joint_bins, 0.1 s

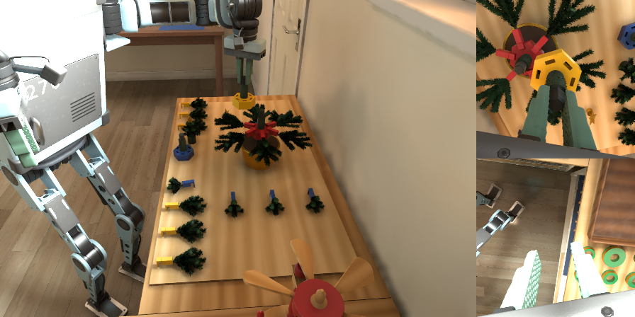R joints 103 56 -60 120 -77 114 14, 384 -269 388, 0 1 -100, 79 -62 0, 34. L joints 99 55 -69 100 -92 105 -44, 482 328 311, -1 0 -100, -100 -4 1, 15. Torso joints 478. Base. Camera 890 -481 700, -37 70 -61, 88 47 0

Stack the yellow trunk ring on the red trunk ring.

128 128 128 128 128 128 128 78 128 128 128 127 128 128 127 1 128 128 128 128
